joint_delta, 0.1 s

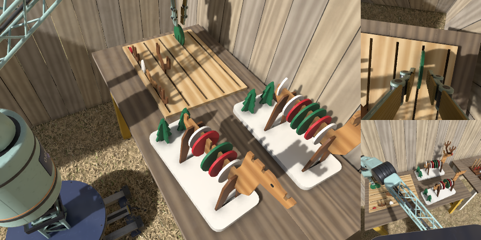R joints -28 63 53 0 64 -62, 954 485 149, 1 0 -100, 100 -1 1, 30. Torso joints 128. Base. Camera 336 -698 875, 31 57 -76, 89 -46 1

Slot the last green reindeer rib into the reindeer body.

R500504506500488500500
